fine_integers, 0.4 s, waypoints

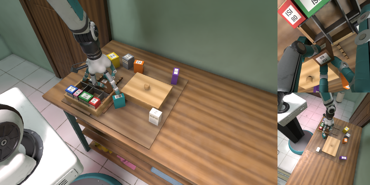R 461 201 124, 12 -5 -99, 97 22 10, 30, tips 0 -23 147, 99 -32 141, 13 18 146, -13 18 146, -89 -29 145. Base. Camera 149 -304 685, 48 46 -75, 68 -73 -1
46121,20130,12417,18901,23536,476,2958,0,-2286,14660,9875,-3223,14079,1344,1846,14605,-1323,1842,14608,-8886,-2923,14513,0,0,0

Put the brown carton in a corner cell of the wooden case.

46265,20044,11775,19336,24055,316,1467,0,-1385,14258,10019,-3278,13953,1033,1232,14334,-1105,1157,14309,-8984,-2946,14507,25,-52,0
